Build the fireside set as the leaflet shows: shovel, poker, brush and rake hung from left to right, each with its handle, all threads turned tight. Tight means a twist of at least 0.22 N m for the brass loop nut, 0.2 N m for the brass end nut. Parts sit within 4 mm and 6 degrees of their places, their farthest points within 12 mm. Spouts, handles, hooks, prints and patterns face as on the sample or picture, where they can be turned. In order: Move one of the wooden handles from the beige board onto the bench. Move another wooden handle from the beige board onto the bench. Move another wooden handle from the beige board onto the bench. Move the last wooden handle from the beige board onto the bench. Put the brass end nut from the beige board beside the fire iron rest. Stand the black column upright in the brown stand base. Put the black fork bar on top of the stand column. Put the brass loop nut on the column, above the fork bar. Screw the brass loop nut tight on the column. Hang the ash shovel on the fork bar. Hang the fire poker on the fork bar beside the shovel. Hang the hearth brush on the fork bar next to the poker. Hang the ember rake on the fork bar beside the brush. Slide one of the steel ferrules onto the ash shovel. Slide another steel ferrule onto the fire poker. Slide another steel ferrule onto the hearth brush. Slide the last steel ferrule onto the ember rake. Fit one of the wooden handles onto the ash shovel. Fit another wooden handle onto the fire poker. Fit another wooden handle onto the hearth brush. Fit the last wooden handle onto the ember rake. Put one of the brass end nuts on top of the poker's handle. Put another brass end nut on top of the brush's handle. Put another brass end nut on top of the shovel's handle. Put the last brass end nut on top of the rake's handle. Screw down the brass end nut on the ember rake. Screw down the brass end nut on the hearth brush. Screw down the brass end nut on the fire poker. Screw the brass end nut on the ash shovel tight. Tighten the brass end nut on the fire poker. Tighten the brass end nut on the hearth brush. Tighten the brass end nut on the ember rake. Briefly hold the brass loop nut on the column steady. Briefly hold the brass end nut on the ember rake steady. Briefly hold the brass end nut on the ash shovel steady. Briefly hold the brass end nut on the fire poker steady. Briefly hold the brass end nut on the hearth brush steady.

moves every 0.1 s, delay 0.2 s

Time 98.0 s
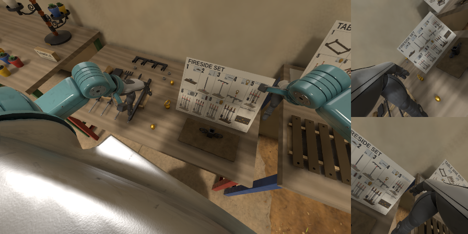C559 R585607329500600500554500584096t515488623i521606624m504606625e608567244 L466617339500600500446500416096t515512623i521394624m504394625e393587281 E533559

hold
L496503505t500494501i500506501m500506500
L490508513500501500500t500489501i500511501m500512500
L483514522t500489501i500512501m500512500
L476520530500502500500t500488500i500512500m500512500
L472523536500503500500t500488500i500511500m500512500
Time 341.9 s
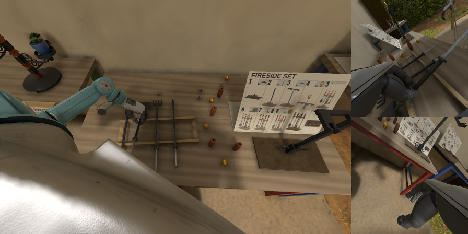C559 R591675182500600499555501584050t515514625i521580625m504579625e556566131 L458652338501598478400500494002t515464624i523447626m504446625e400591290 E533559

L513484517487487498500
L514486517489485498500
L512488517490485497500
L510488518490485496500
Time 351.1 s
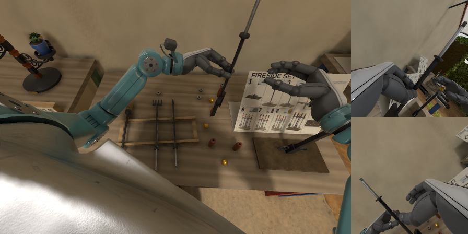C559 R558563321417513554554500584035t515522624i521572625m504572625e586604217 L538575334584520450449497414002t515464624i520447626m505447626e433603303 E533559

R496500502 Lt502479492i500515493m500506496
hold
hold
hold
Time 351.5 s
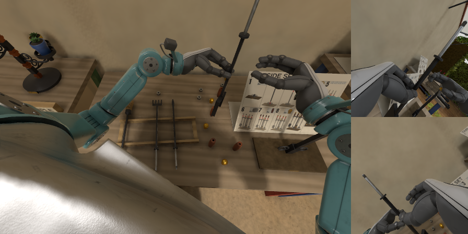C559 R553563324417512554554500584035t515522624i521572625m504572625e582605221 L538575335584520450449497414002t515464624i521447626m505447625e433603303 E533559

hold
R500500499 Lt506479492i496512495m500509496
hold
R500500499
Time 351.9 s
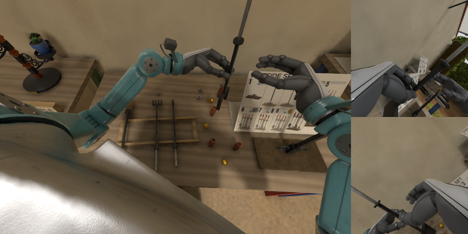C559 R553563324417512554554500584035t515522624i521572625m504572625e582605221 L538575335584520450449497414002t513464624i524449625m505445626e433603303 E533559

hold
hold
R490500504503502499500 Lt506479492i499515493
R480499509505504499500e481507506
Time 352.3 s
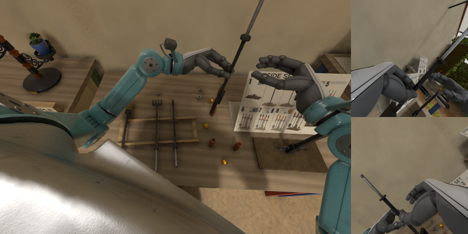C559 R553563324417512554554500584035t515522624i521572625m504572625e582605221 L538575335584520450449497414002t514464624i521447626m505446625e433603303 E533559

R476499512505504499500e484504508
R478499512503503499500e492500509
R482500512e498497510
R485500511e501496510
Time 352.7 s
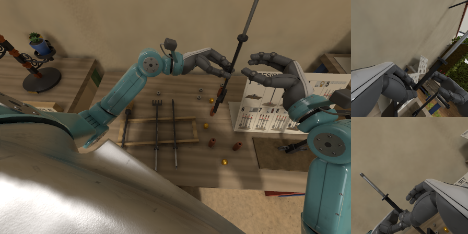C559 R547563327419510558558495582035t515522624i521572625m504572625e577606223 L538575334584520450449497414002t515465625i524448625m505446625e433603303 E533559

R491500507e502497506
Re501499502
hold
Rt500502500i500498500m500498500
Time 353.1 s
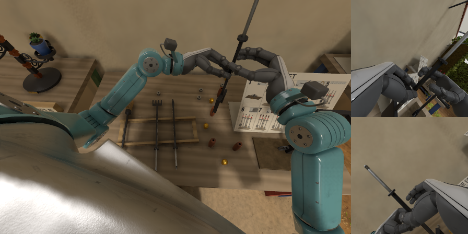C559 R540563331420510559559494581035t515522624i521572625m504572625e576605227 L538575335584520450449497414002t515465625i524448625m505446625e433603303 E533559

Rt500505500i500495500m500495500
hold
Rt500504500i500495500m500495500 Lt507478491
Rt500503500i500495500m500495500
Rt500503500i500495500m500495500
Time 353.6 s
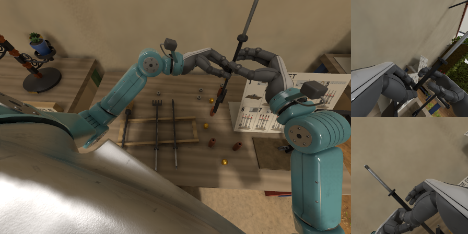C559 R540563332420510559559494581028t515526624i521568625m504568625e577605227 L538575335584520450449497414002t515465625i524448625m505446625e433603303 E533559

Rt500503500i500495500m500495500
Rt500504500i500495500m500495500
Rt500504500i500495500m500495500
Rt500504500i500495500m500495500
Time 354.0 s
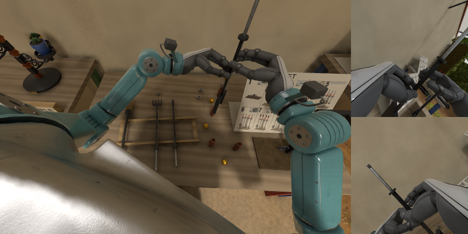C559 R540563331420510559559494581018t515529624i521563625m504562625e577605227 L538575335584520450449497414002t516465624i524448625m505446625e433603303 E533559

Rt500504500i500495500m500495500
Rt500504500i500494500m500497500
Rt499504500i500494500m500501500
Rt499500500i500498499m500499499
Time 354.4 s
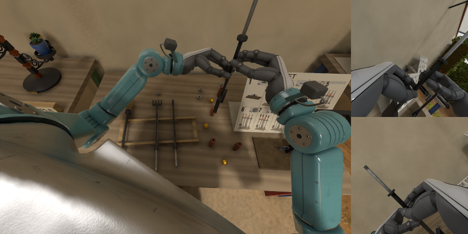C559 R541563332420510559559494581008t516534624i521557626m504557626e577605227 L538575335584520450449497414002t516465624i524449625m505446625e433603303 E533559

Rt500508497i499494497m500496498
Rt502516494i499489495m500493497
Rt502520492i499486494m500492497
hold
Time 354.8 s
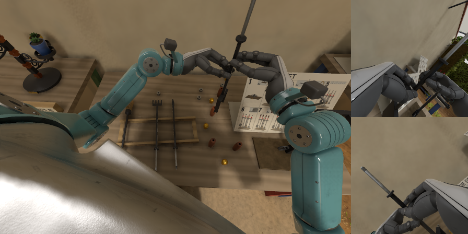C559 R541563332420510559559494581005t515535624i521554626m504556625e577605227 L538575335584520450449497414002t515465624i524449625m505446625e433603303 E533559

Lt508477491i496514493
hold
hold
Lt504488496i498507497m500504498
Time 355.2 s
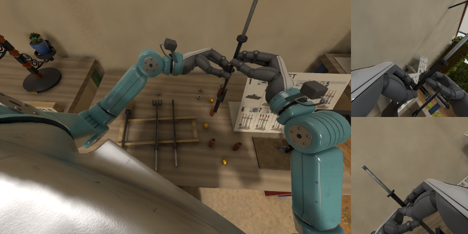C559 R541563332420510559559494581003t515537624i521554625m504555625e577605227 L538575335584520450449497414002t516465624i524449625m505446625e433603303 E533559

Lt499500500i501500500m500500501
Lt500501500i501499500m500499500
Lt501501500i500498500m500498500
R500500500501500500500 Lt501501500i500498500m500497500
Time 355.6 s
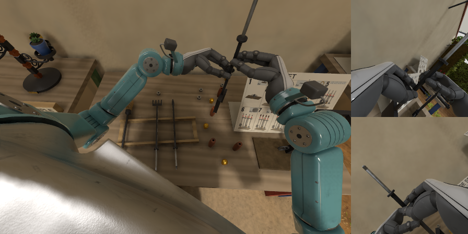C559 R541563332420510559559494581002t515537624i521554625m504555625e577605227 L538575335584520450449497414004t515466625i523448625m505446625e433603303 E533559

Lt501502500i500497500m500497500
Lt500507499i500489500m500491500
Lt500511499i500484500m500486499
Lt500508500i499486501m499488500
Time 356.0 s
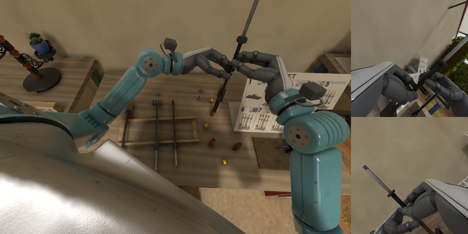C559 R540563332420510559559493581003t515537624i521554625m504555625e576605227 L538575335584520450449497414009t515469625i524446625m505443626e433603303 E533559

Lt500504500i498492500
Li498497500
Li498499500m500499500
hold
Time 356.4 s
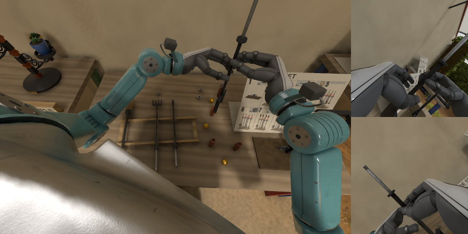C559 R540563332420510559559493581002t515537624i521554625m504554625e576605227 L538575335584520450449497414033t515478624i523430626m504430625e433603303 E533559

hold
hold
hold
L490500506
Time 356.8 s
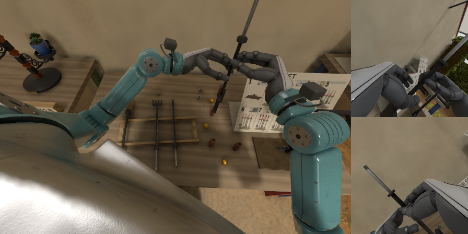C559 R540563332420510559559493581002t515537624i521554625m504554625e576605227 L538575335584520450449497414034t515478624i521429626m504429625e433603303 E533559

L479501512
L467502517500500501500
L459505517501500502500t500503500i500497500m500497500
L455513507504500506500t500508500i500492500m500492500
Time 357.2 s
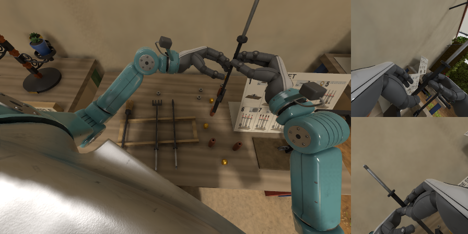C559 R540563332420510559559493581002t515537624i521554625m504554625e576605227 L534575337584520450449497414034t515478624i521429626m504429625e430602303 E533559

Rt503519493m501492496 L455522495506500509500t500507500
L458526486507501511500e462491475
L460528482508501512500
L461529481508501513500
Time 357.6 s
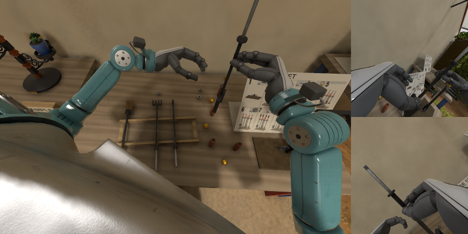C559 R541563332420510559559493581002t515537624i521554625m504554625e577605227 L516581340582529451450497414046t515484624i521422626m504422625e414597299 E533559

L460530481508501513500
L460530482508501512500
L461530482508501512500
L461529481507501513500
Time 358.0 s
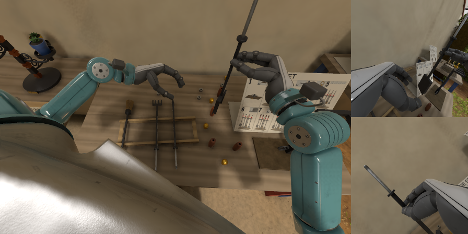C559 R540563331420510559559493581002t515536624i521554625m504554625e577605227 L499594333575549455449498414049t515485624i521421626m504421625e399592286 E533559

L461529481507501513500
L463528482507501512500
L466527483507501511500
L473521487506501509500
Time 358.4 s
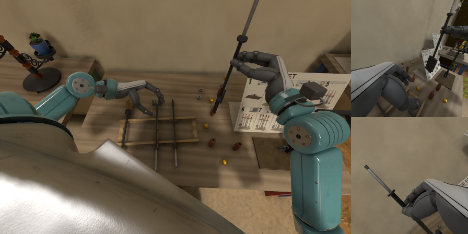C559 R540563332420510559559493581002t515536624i521554625m504554625e577605227 L481607325564566461449499414049t515485624i521421626m504421625e390586269 E533559

L481514491504501506500
L491507496
L497502499500500501500
hold
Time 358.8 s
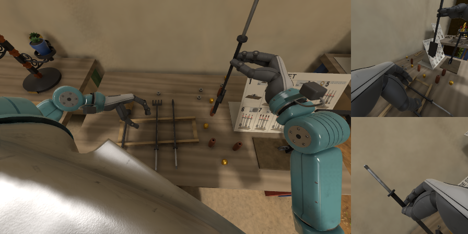C559 R540563332420510559559493581002t515536624i521554625m504554625e577605227 L469617320555577466448500415049t515485624i521421626m504421625e388582257 E533559

hold
B499499501
B492496508
R500499499 B480490522
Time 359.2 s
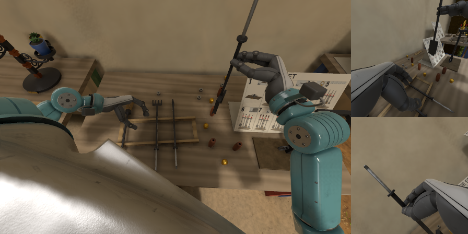C559 R540563332420510559559493581002t515536624i521554625m504554625e576605227 L468617319554577467448499415049t515485624i521421626m504421625e387581256 E533559

B467483537
B456477547
B451475552
B452475553
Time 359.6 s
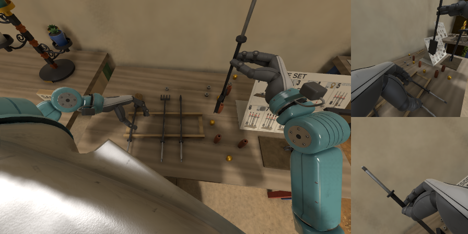C559 R540563331420510559559493581002t515536624i521554625m504554625e577605228 L468617319554577466448499415049t515485624i521421626m504421625e389581261 E533559

B457477548
B466482537
B479490522
hold
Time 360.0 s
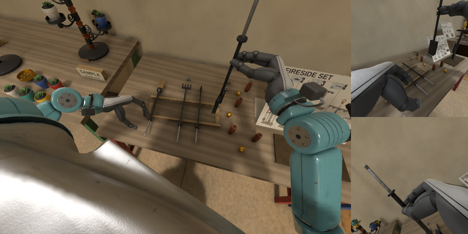C559 R540563332420510559559493581002t515536624i521554625m504554625e577605228 L469617319554577467448499415049t515485624i521421626m504421625e389581260 E533559

hold
hold
hold
hold
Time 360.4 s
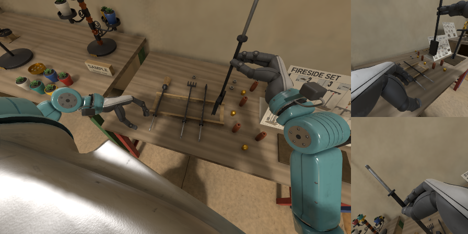C559 R540563331420510559559494581002t516536624i521554625m504554625e576605226 L468617319554577466448499415049t515485624i521421626m504421625e387581256 E533559

hold
hold
hold
L493507497501500502500
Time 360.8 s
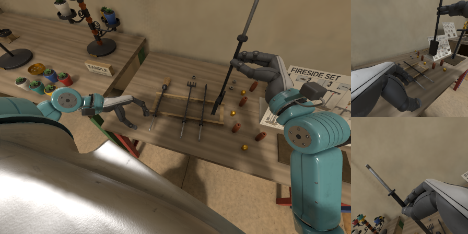C559 R540563331420510559559493581002t516536624i521554625m504553625e576605227 L468617319554577466448499415049t515485624i521421626m504421625e387581256 E533559

R500500500 L486514493503500504500
L478523489504500507500
L473529486505500509500
L469533484506501510500
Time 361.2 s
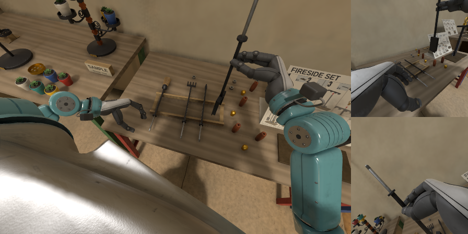C559 R540563331420510559559493581002t516536624i521554625m504554625e576605227 L465621317551580469448500415049t515485624i521421626m504421625e387580253 E533559

L468534483507501510500
L467534483507500510500
L467534484507500511500
L467535484506501511500
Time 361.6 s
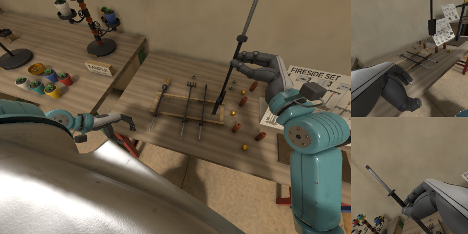C559 R540563331420510559559493581002t516536624i521554625m504554625e576605227 L451636311539589476448500415049t515485624i521421626m504421625e388576242 E533559

L468535484506501511500
L468534484506500510500
L468534483507500510500
L468535483507501511500
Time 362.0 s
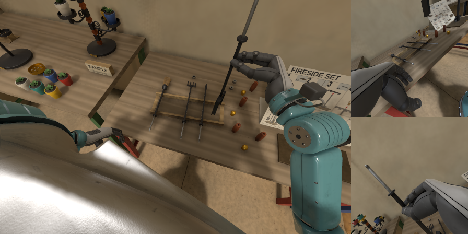C559 R540563331420510559559493581002t516536624i521554625m504554625e576605227 L437651305524596485447500415049t515485624i521421626m504421625e391573233 E533559

L468535484506501511500
L469533485506500510500
L472530486506500509500
L478523488504501507500
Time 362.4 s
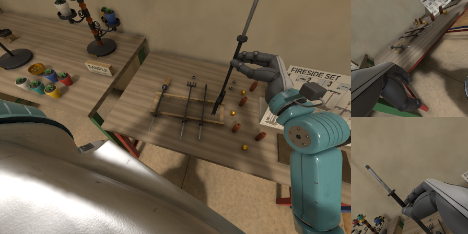C559 R540563331420510559559493581002t516536624i521554625m504554625e576605227 L422666298510599494447500416049t515485624i521421626m504421625e394573228 E533559

L485516492503501505500
L492508497502500503500
hold
L500500500
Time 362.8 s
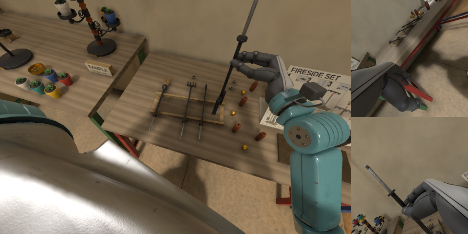C559 R540563331420510559559493581002t516536624i521554625m504554625e576605227 L414675294501600500446500416049t515485624i521421626m504421625e397575226 E533559

hold
hold
Re517493500
Re532485499
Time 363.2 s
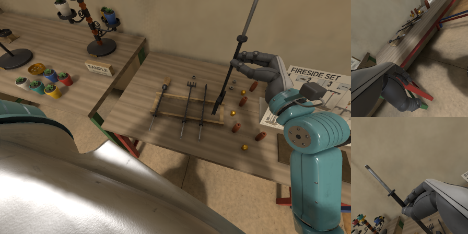C559 R540563331420510559559493581002t516536624i521554625m504554625e576605227 L414675294500600500446500416049t515485624i521421626m504421625e398576225 E533559

Re537480500
Rt504520492e535479501
Re532478502
Re530476502
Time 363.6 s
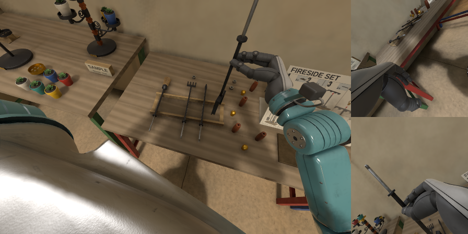C559 R540563331420510559559493581002t516536624i521554625m504554625e587600226 L414675294500600500446500416049t515485624i521421626m504421625e398576225 E533559

Re524478502
hold
hold
hold
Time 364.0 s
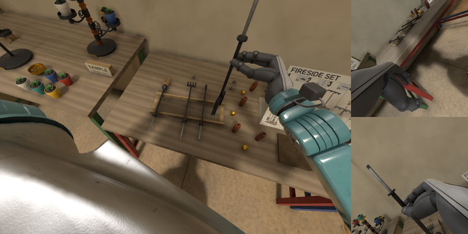C559 R540563331420510559559493581002t516536624i521554625m504553625e599591227 L414675294500600500446500416049t515485624i521421626m504421625e398576225 E533559

R508503494500504500500
R517507488500509500500e498510481
R526511481499513501500e495515471
R532513477499516501500e491519464
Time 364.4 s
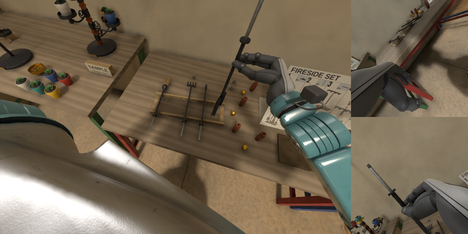C559 R543564330422510562562493578002t516536624i521554625m504553625e599592226 L414675294500600500446500416049t515485624i521421626m504421625e398576225 E533559

R535516474500517500500t502519492e487520460
R536516474500518500500e485518460
R536516474500519501500e483515462
R536516475500519501500e481512464
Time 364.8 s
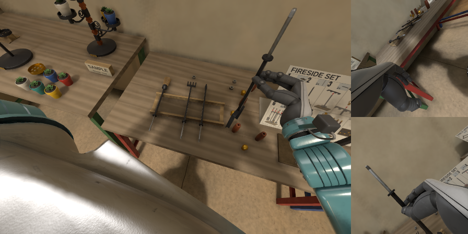C559 R557570321438510578578494562002t516536624i521554625m504553625e596598211 L414675294500600500446500416049t515485624i521421626m504421625e398576225 E533559

R536516475499518500500
R536516475499518500500
R536516475500519501500
R535517475500519501500e475508474
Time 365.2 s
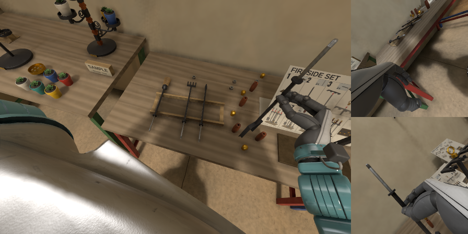C559 R573577311461510592592495539002t516536624i521554625m504553625e589604196 L414675294500600500446500416049t515485624i521421626m504421625e398576225 E533559

R535517476499519501500e477505478
R536516476499519501500e477505482
R536516476500519500500e476505485
R536517476500519500500e477504488
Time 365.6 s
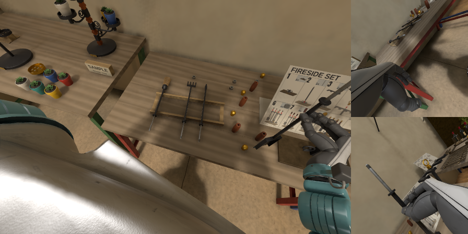C559 R590584300487511599599497513002t516536624i521554625m504553625e579607184 L414675294500600500446500416049t515485624i521421626m504421625e398576225 E533559

R535516477499518501500
R535516477499518501500
R536516477499519501500e480505499
R535515479500519500500e485505504
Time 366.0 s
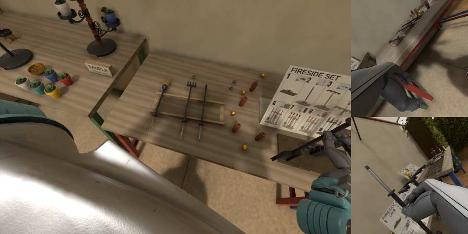C559 R606591290513512598599497487002t516536624i521554625m504553625e570608178 L414675294500600500446500416049t515485624i521421626m504421625e398576225 E533559

R531512490500515500500e492506512
R526509502500511500500e498507521
R517504512500506501500e502506523
R509501516e504504521
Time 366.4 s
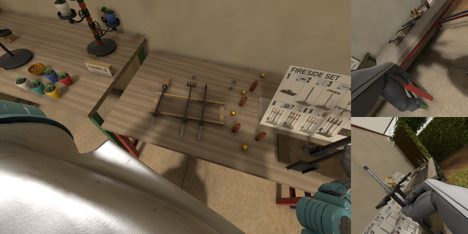C559 R621597284536512592593498464002t516536624i521553625m504554625e564610180 L414675294500600500446500416049t515485624i521421626m504421625e398576225 E533559

R504499511
R501499504
hold
hold
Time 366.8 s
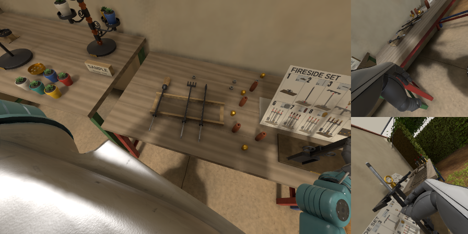C559 R625598288539512591592498461002t516536623i521554625m504554625e565612188 L414675294500600500446500416049t515485624i521421626m504421625e398576225 E533559

hold
hold
R499499500
hold
